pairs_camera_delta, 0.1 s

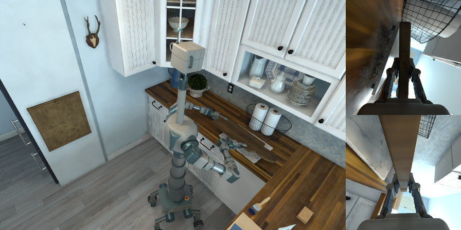R 612 271 1796, 95 18 27, 29 -84 -47, 20. L 539 55 2137, 86 44 -27, 29 -84 -46, 20. Base. Camera 1469, 3 -77 -64

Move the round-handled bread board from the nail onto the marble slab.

R: position x=-2 y=+6 z=+5 rotation rx=-0.2 ry=+0.3 rz=-1.5 grip=-19 | L: position x=-1 y=+7 z=+7 rotation rx=+0.1 ry=-0.1 rz=-2.2 grip=-20 | base forward=+0 left=+0 turn_left=+0.0
